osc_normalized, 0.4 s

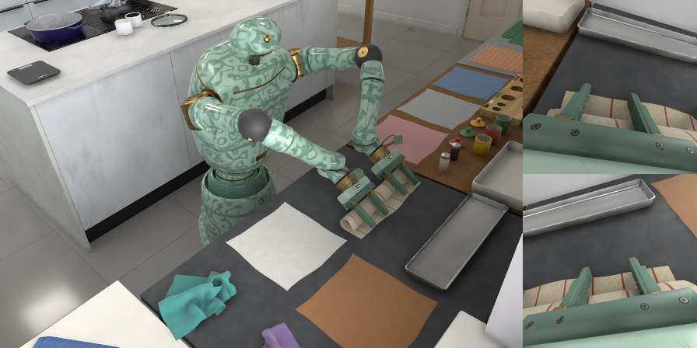R 742 -95 803, 84 0 -54, 0 -100 1, 60. L 738 92 804, 84 0 -54, 1 -100 0, 60. Base. Camera 1233 -1026 1734, -58 55 -60, 72 69 -6

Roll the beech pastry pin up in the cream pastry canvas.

[-0.002, -0.001, 0.101, 0.000, 0.000, 0.000, -0.09, 0.000, -0.002, 0.101, 0.000, 0.000, 0.000, -0.08, 0.000, 0.000, 0.000]
